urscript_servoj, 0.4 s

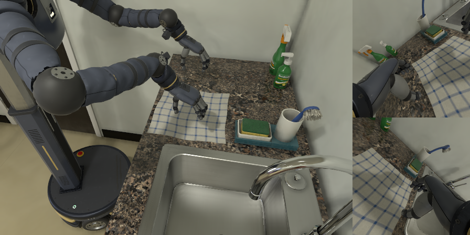R joints 68 62 -92 108 34 -63 82, 546 -316 1016, 2 -1 -100, 95 -31 2, 70, tips 15 4 124, 21 89 126, 4 89 125, -12 90 122, -27 92 108. L joints 51 3 -54 74 27 -66 29, 625 -82 1040, 2 -9 -100, -90 42 -6, 70, tips 15 -5 124, 21 -89 126, 4 -89 125, -12 -90 122, -27 -90 109. Torso joints 865. Base. Camera 381 -913 1589, 14 70 -70, 98 -20 0
servoj([1.1953, 1.0836, -1.6037, 1.8904, 0.5908, -1.0971, 1.4290]) # right
rq_move(70) # right
set_thumb([0.015, 0.004, 0.124]) # right
set_index([0.021, 0.089, 0.126]) # right
set_middle([0.004, 0.089, 0.125]) # right
set_ring([-0.012, 0.090, 0.122]) # right
set_little([-0.027, 0.092, 0.108]) # right
servoj([0.8907, 0.0456, -0.9406, 1.2861, 0.4631, -1.1575, 0.5116]) # left
rq_move(70) # left
set_thumb([0.015, -0.005, 0.124]) # left
set_index([0.021, -0.089, 0.126]) # left
set_middle([0.004, -0.089, 0.125]) # left
set_ring([-0.012, -0.090, 0.122]) # left
set_little([-0.027, -0.090, 0.109]) # left
set_torso([0.865])
set_base([0.000, 0.000, 0.0000])

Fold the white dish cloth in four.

servoj([1.1247, 1.0641, -1.6220, 1.8441, 0.5113, -1.0467, 1.4862]) # right
rq_move(69) # right
set_thumb([0.015, 0.004, 0.125]) # right
servoj([0.9283, -0.0421, -1.0774, 1.0407, 0.4835, -1.0033, 0.4827]) # left
set_thumb([0.015, -0.004, 0.124]) # left
set_index([0.021, -0.089, 0.125]) # left
set_little([-0.027, -0.092, 0.108]) # left
set_base([0.000, 0.000, 0.0001])
